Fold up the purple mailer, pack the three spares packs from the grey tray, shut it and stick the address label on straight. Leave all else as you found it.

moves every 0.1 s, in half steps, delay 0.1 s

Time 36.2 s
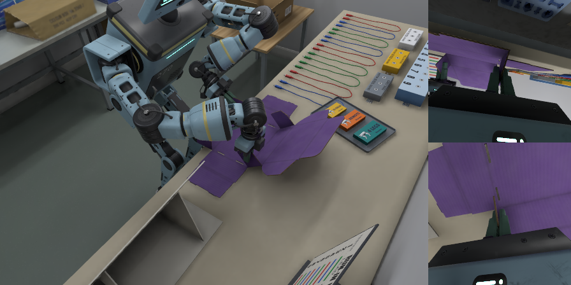C546 R514717439493600504560501580002e442671438 L509720512570550449559500580003e536656558

L500500497500500500500
L500500497501500502500
L505496493509500513500
Re499500498 L511492491518500527500e530474548
R501502504498500494500 L516490489525500539500e539468567
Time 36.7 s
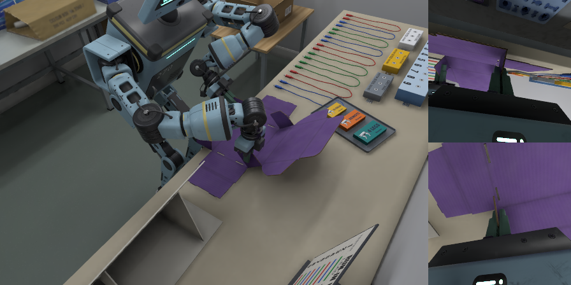C546 R514717439493600504560501580002e442671438 L509719512567557452559499580002e538655560

R500502506497498490500 L520488486532500546500
R497500505494498487500 L521490485536498551500
R495500507491500484500 L521492485536498554500
R492500507489500481500 L523494483537498555500
R492502507486500480500 L523498483537498555500
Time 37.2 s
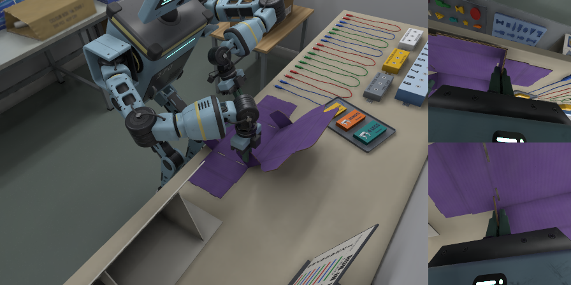C546 R513718440504600497560500580002e436672435 L514717508534591476560499580002e547651576

R492504507485498479500 L523502483537498555500
R492504507483498477500 L523504483537498553500
R491506505485498476500 L521506485536500551500
R491506505484498475500 L518508484534500549500e482534457
R491508505481500474500 L517512486533498545500
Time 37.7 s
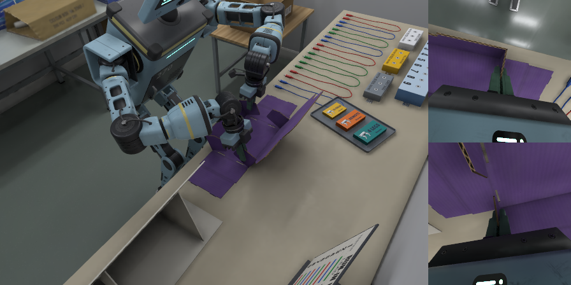C546 R511719442525595482559500580002e425674431 L520717504487599510560500580002e547659575

R492510507481500474500 L514512488531498542500
R492510507482498476500e467508492 L512510492524498535500
R492512507483498477500 L508508493517500523500
R491514505482500479500 L503504497508500512500
R493516504483500480500 L500500500504498505500
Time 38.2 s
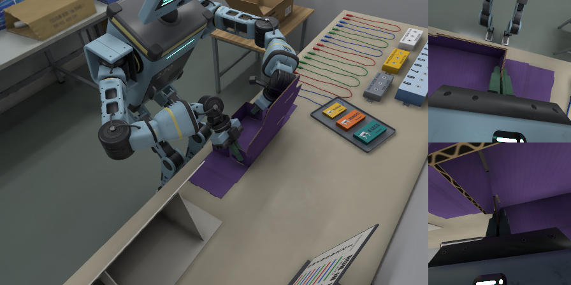C546 R509720443547581466560499580002e415677428 L523720501458585531560500580002e540668562

R495516504487500485500 L500498500
R495516504491498489500
R497514503495498494500
hold
R498512501
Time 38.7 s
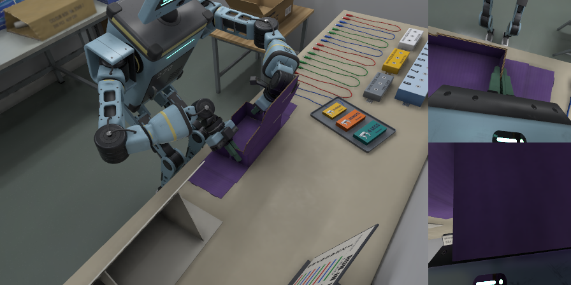C546 R508721444557571459560499580002e410681428 L523720501458585531559500581002e540669561

hold
L500500500501500502522
hold
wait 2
L502498499
L502476499
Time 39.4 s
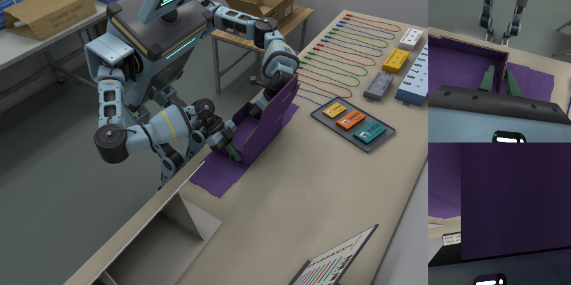C546 R508721444557571459560499580002e410681428 L523720501457585531559500580024e540669561

L502450499
L502434499
L505432503499500498500e501446504
L530444519492500491500e517436533
L560464536487500482500e532452559
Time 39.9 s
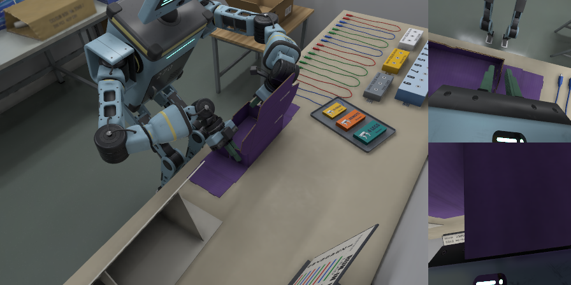C546 R508721444557571459560499580002e410681428 L523707501458585531559500581024e540661562

L588492541486500480500e533476564
L604510535485500479476e528488557
L610524533485500479500e526496554
L608532534485500479500
L602542539485500479500
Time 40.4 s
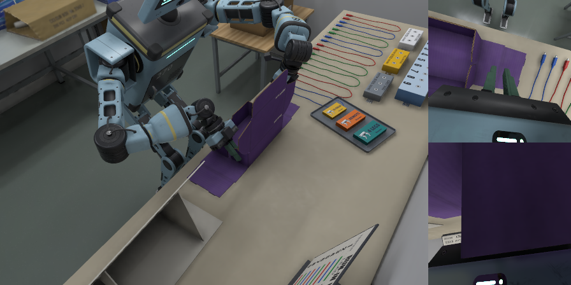C546 R508721444557571459559499581002e410681428 L546705511474595519559501581009e548654577

L593554541485500479500
L577568537483500477500
L557574530483500477500e518524558
L531568518487500482500e511518546
L514554507488500486500
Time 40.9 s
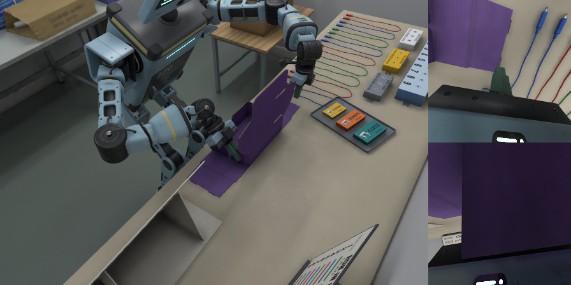C546 R508721444557571459559499581002e410681428 L568720520493600504560501580000e554660593

L504540502493500492500
L503528500
L502512499
L502510499
hold
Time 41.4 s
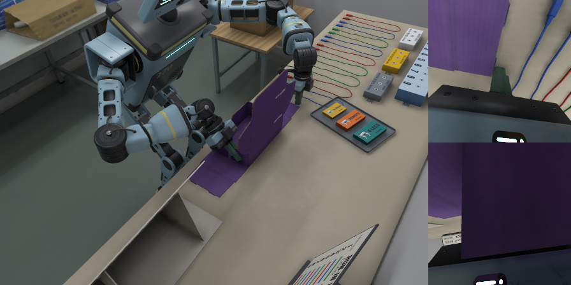C546 R508721444557571459559499581002e410681428 L570729521499600499560502580000e555663597

hold
L504508489
L506506479500502500500
L503504476
L498504483
L494496487
L492486488
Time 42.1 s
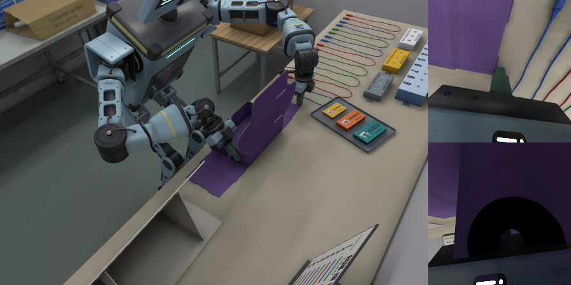C546 R508721444556572459560499580002e410681428 L571729519500600500560500580000e554663594

L491474487497500503500
L489468484494500505500
L483460477492502507500
L478456471491502508500
L471456459489500509500
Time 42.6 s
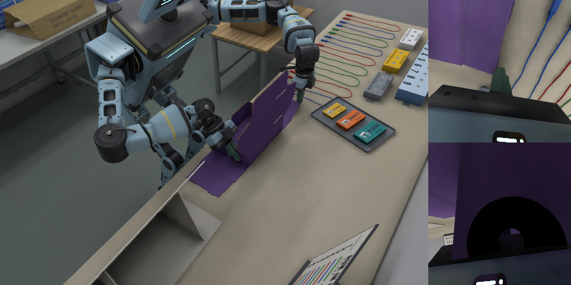C546 R508721444556572458560499580002e410681428 L570722517498600498560503580000e554661594

L467464462489500509500
L488494505e504494523
L508532556e511506565
L499560569506500498500
L473566552513500491500
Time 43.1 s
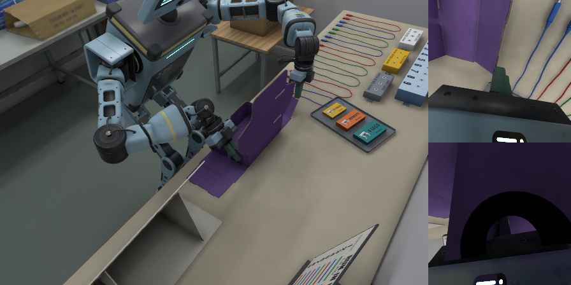C546 R508721444556572459559499581002e410681428 L568718519494600492560510579000e555659599

L450548527511500491500
L446516514503500497515
L466484506495500504500
L485462497488500510535
L489446484480502517500
